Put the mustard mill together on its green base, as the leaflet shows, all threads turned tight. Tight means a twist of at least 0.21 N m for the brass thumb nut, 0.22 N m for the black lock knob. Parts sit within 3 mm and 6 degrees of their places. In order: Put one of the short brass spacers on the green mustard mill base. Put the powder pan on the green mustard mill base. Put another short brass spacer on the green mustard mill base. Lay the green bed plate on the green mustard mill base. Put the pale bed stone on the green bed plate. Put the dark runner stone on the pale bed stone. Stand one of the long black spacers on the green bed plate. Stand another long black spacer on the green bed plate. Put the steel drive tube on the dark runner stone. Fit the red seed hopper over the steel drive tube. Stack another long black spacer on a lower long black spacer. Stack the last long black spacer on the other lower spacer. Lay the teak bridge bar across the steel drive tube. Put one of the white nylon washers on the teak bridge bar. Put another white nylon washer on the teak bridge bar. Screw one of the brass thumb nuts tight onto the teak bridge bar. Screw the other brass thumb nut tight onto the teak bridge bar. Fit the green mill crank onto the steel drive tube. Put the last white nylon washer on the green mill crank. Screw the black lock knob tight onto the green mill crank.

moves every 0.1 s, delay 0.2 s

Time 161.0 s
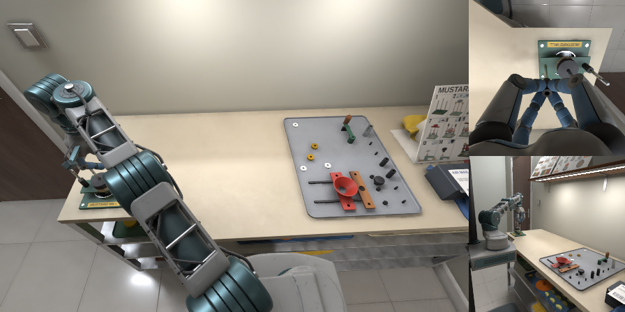C551 R400637355496600507426492566011t500485656i515500656m500515656r485500656e456589307 E497552

R500530500
R501529500
R501526500
R500518500i483499491m500481489r515499492
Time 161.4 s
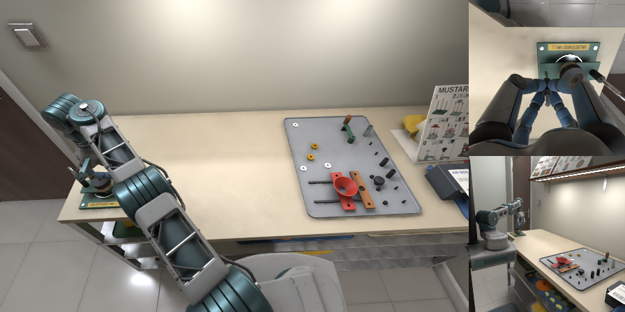C551 R400651355496600506426493567011t500485656i515500656m500515656r485500656e455601306 E497552

R500512500t500507496i487499493m500486492r512499494
R500506500t500502499i496500498m500495498r504500498
Rt500499500i501500500m500501500r499500500
Rt500497500i503500500m500503500r497500500
